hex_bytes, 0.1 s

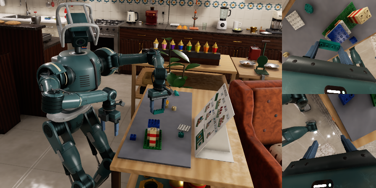R -140 725 1195, 1 100 0, 84 0 -54, 75. L 113 650 1314, -1 100 0, -89 -1 -46, 62. Base. Camera 811, 1 39 92, 100 -3 0

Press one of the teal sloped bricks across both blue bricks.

80080080080080080052380E82D80780B7FD8F2864800800800
